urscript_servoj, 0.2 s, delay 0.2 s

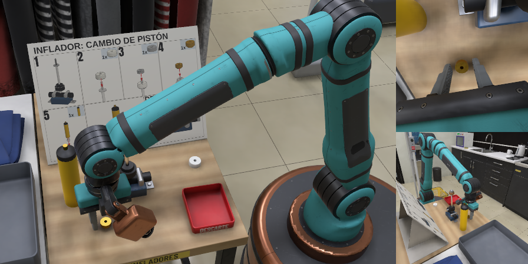R joints -21 13 102 0 65 -90, 712 243 796, 0 0 -100, -94 -35 0, 40. Camera 588 946 1742, -7 -73 -69, -100 3 6
servoj([-0.3582, 0.2204, 1.7802, -0.0042, 1.1369, -1.5653])
rq_move(162)

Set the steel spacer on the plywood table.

servoj([-0.3576, 0.2053, 1.7428, -0.0043, 1.1892, -1.5661])
